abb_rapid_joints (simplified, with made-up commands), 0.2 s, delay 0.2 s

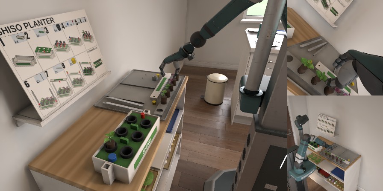R joints -91 21 115 2 0, 41 559 1009, 0 9 -100, -1 100 9, 45, tips 15 17 124, 21 77 125, 4 77 125. Torso joints 649. Base. Camera -877 316 1438, 79 34 -51, 38 -93 -4
MoveAbsJ [-90.5,20.7,115.5,1.6,-0.3], v10, fine, tool0;
g_MoveTo 44.9;
Set_thumb [15.0,17.0,124.3];
Set_index [20.9,77.1,125.0];
Set_middle [3.8,76.7,125.5];
Set_torso [648.7];
Set_base [0.0,0.0,0.0];

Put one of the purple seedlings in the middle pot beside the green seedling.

g_MoveTo 45.1;
Set_thumb [15.1,16.8,124.3];
Set_index [20.9,77.1,124.9];
Set_middle [3.8,76.8,125.4];
Set_base [62.5,0.4,0.7];
